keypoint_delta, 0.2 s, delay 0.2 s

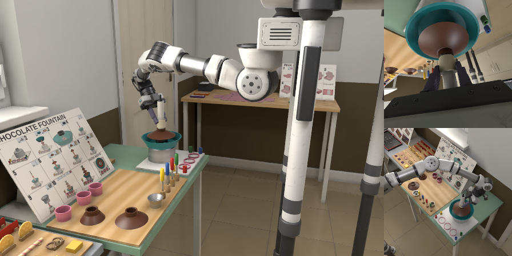R -140 370 1338, 42 78 -47, 75 0 67, 36. Base. Camera 562, 0 29 96, 100 0 0

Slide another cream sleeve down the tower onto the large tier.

R500505500491501491510501509
